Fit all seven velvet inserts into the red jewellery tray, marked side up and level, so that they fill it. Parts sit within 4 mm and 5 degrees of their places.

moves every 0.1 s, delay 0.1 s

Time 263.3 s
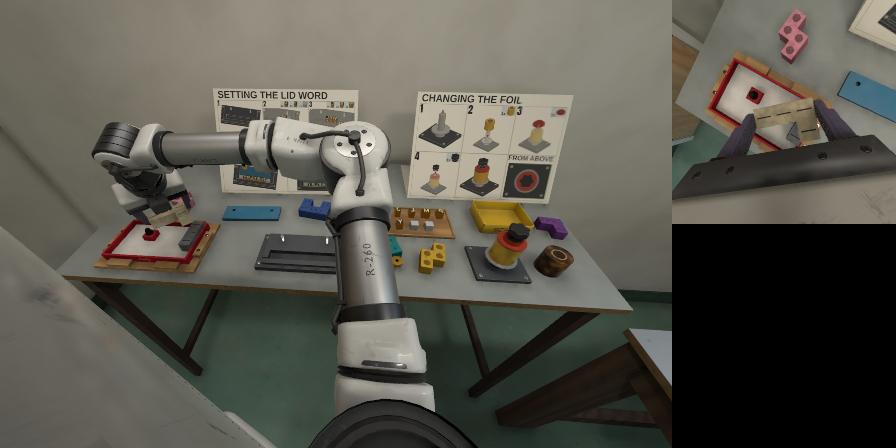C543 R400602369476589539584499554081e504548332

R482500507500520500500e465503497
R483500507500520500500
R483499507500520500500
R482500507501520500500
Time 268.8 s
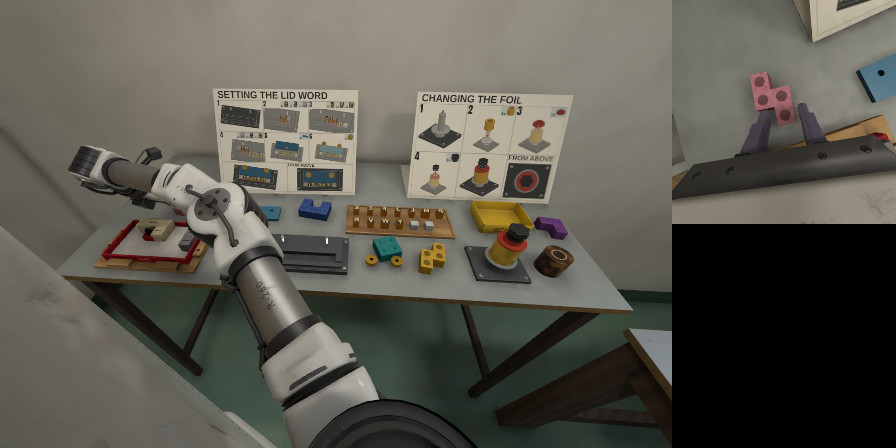C543 R390619396514584553597498477040e461565322

R500505500500500500483
R500503500
R500502500
hold
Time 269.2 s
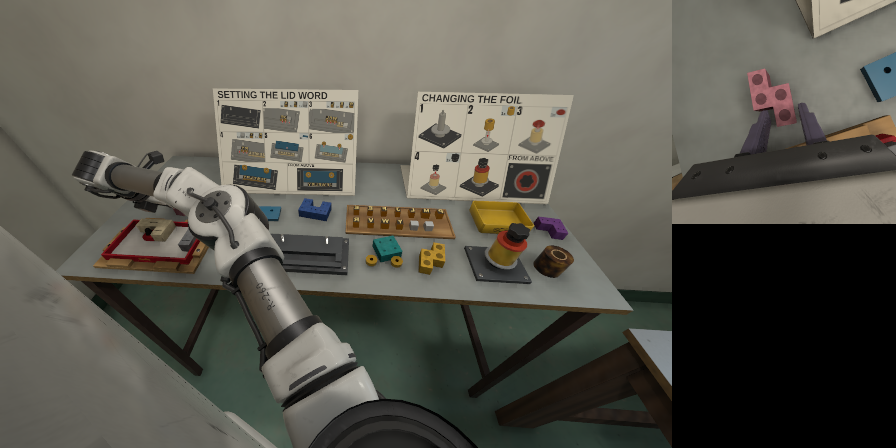C543 R390621396514584553597498477039e461565322

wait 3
R500501500500500500496
hold
hold
R500490500
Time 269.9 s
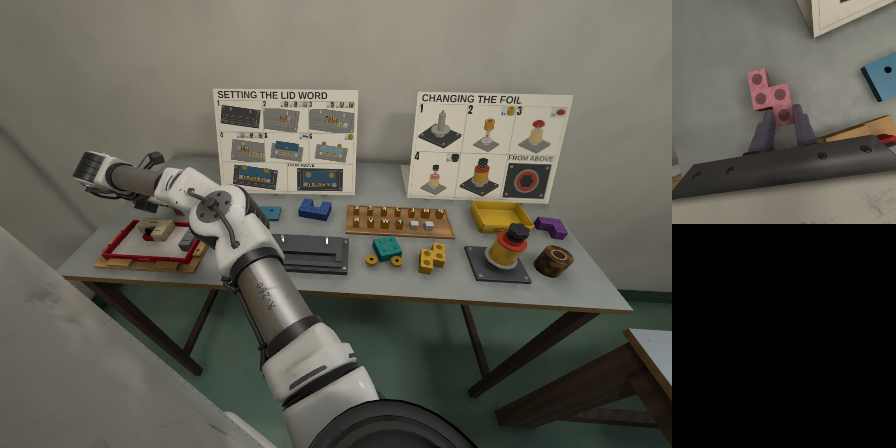C543 R390621397514583553597498477026e461565323

R500479499
R498467496
R496463490501499500500
R490466476500497500500
